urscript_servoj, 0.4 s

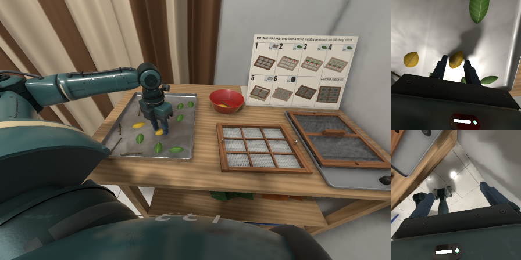R joints -27 125 24 106 118 -75 28, 418 -360 129, 0 0 -100, 0 -100 0, 110. L joints 73 80 -77 115 87 -89 35, 376 374 17, -1 0 -100, -1 -100 0, 40. Torso joints 277. Base. Head 32 44. Camera 99 43 409, 61 38 -70, 53 -85 0
servoj([-0.4779, 2.1807, 0.4135, 1.8464, 2.0607, -1.3053, 0.4802]) # right
rq_move(0) # right
servoj([1.2805, 1.3962, -1.3397, 2.0144, 1.5108, -1.5483, 0.6035]) # left
rq_move(162) # left
set_torso([0.277])
set_base([0.000, 0.000, 0.0000])
set_head([0.5576, 0.7687])

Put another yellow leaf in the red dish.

servoj([-0.4795, 2.1822, 0.4143, 1.8456, 2.0614, -1.3050, 0.4804]) # right
servoj([1.2729, 1.3945, -1.3431, 2.0111, 1.5049, -1.5396, 0.6194]) # left
rq_move(190) # left
set_head([0.5549, 0.7685])
